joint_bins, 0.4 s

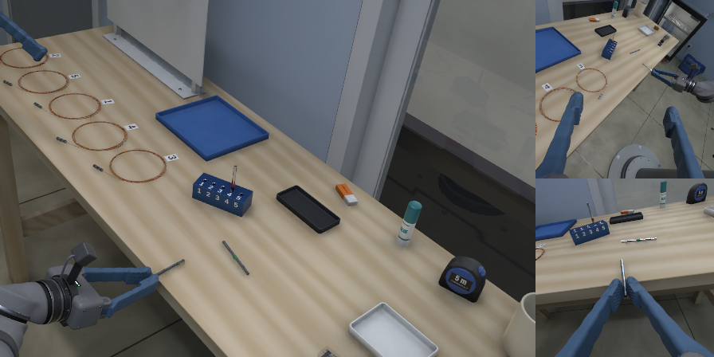R joints 44 43 -93 113 -16 -63 -66, 547 -86 5, 88 33 -34, 35 -94 0, 5. L joints 6 122 -40 136 28 19 -121, 400 311 220, 54 -62 -57, -63 -75 21, 124. Camera 367 -788 770, 38 71 -59, 92 -38 13

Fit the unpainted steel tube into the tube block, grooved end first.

132 130 130 136 137 124 122 1 128 128 128 128 128 128 128 255
